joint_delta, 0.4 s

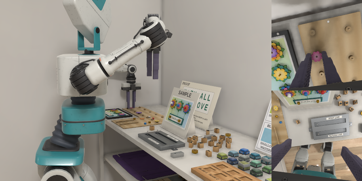R joints 122 6 -84 82 -59 103 -98, 371 31 304, 0 0 -100, 0 -100 0, 128. L joints 64 91 -70 82 91 -84 93, 355 622 29, 0 0 -100, 98 22 0, 27. Torso joints 300. Base. Camera 59 -1370 448, 16 98 -15, 99 -16 0

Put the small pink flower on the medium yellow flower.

L531622451679526522585494 B500500500
